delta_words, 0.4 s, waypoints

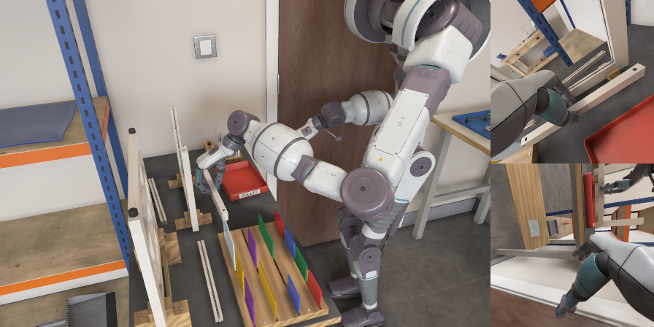R 160 794 1412, -45 69 57, -78 1 -62, 119, tips 21 -14 152, 30 130 154, 6 130 154. L -139 719 1023, 0 100 0, 97 0 26, 13, tips 21 -44 155, 31 -78 156, 4 -77 156. Base. Camera 774, -2 53 85, 100 4 0

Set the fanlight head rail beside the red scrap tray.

R right 0t500500500i500500500m500500500 L right 3 down 14 away 1 tipaway 1 cw 2 tipright 1 close 13t502471489i499516495m502515494 B500500500
